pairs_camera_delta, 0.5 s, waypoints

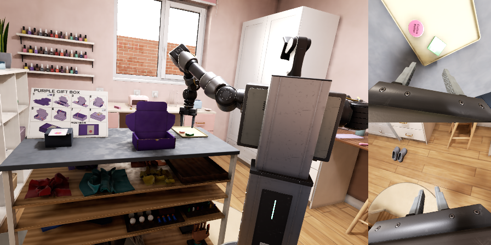R 766 256 1364, 28 73 63, 78 20 -59, 26. L 19 19 1469, -9 97 22, 94 15 -29, 67. Base. Camera 1238, 9 -97 -23

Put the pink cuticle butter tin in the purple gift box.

R: position x=+0 y=+0 z=+0 rotation rx=+0.0 ry=-0.1 rz=+0.1 | L: position x=-26 y=-23 z=+94 rotation rx=-0.1 ry=+7.3 rz=+1.7 | base forward=+0 left=+0 turn_left=+0.0
